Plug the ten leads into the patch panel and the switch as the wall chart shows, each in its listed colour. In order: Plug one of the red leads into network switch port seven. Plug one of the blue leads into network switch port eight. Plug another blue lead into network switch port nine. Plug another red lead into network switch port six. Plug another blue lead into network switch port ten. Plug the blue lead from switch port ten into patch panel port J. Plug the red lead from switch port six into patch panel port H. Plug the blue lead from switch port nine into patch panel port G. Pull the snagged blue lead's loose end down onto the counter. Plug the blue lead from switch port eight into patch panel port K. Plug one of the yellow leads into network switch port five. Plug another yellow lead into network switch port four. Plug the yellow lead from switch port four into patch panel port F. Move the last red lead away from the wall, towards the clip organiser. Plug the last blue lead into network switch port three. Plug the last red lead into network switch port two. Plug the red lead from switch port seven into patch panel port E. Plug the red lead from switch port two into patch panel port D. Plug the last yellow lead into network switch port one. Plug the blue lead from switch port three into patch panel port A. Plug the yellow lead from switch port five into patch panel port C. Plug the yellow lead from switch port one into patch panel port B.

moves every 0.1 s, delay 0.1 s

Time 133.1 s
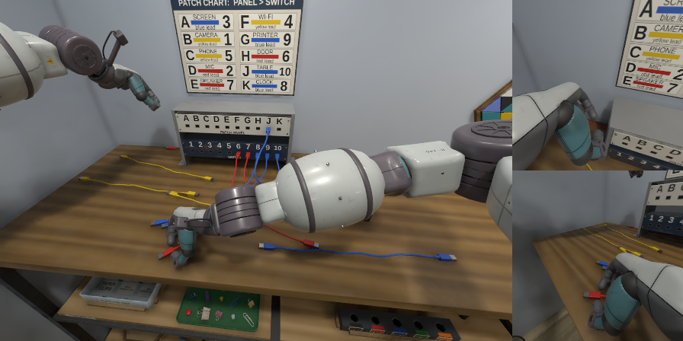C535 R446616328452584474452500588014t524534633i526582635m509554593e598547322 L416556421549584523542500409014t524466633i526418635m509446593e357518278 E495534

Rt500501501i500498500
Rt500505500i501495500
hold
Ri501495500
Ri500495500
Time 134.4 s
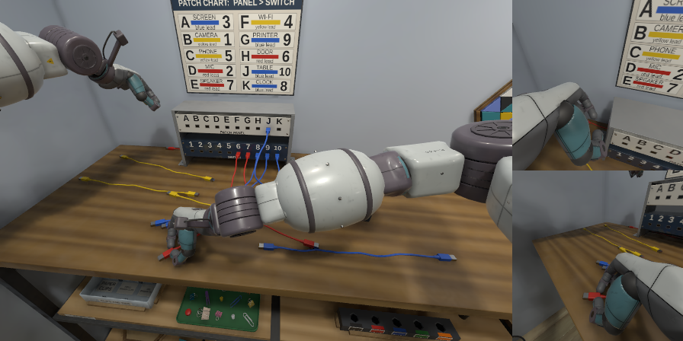C535 R446616328452584474452500588002t525540632i527571635m509554590e598547322 L416556421549584523542500409014t524466633i526418635m509446593e357518278 E495534

Rt500504499m500500496
R500498500m500500496
R500491500i500496498m500500496
R499480500
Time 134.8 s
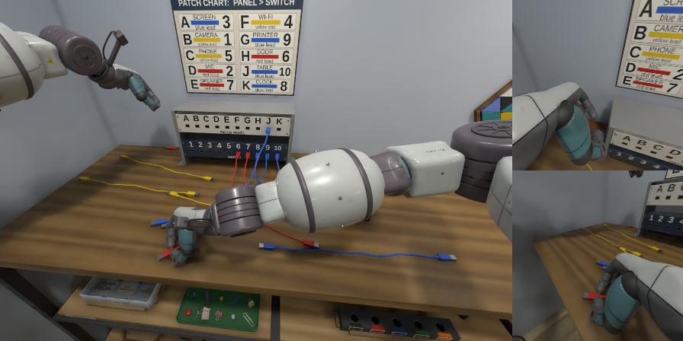C535 R446615328452584474452500588002t525540633i528571636m509554586e598547322 L416556421549584523542500409014t524466633i526418635m509446593e357518278 E495534

R499466501m500500496
R500456501e504465498
R501448501500501500500i501495498m500500496e503459497
R503446503500503500500i501496498m500501497e504461495
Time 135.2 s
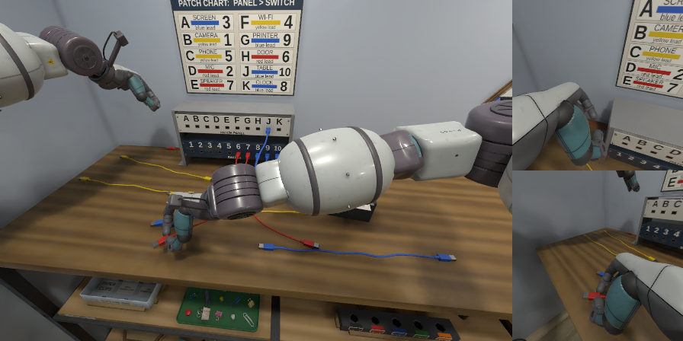C535 R446602328452584474452500588002t524540633i527571636m509554581e599539322 L416556421549584523542500409014t524466633i526418635m509446593e357518278 E495534

R508457508500509500500i501495498e508472494
R513468514500515500500t501506498i501494497m500502499
R516483515499519500500
R517489517500520500500t501507497i501493496
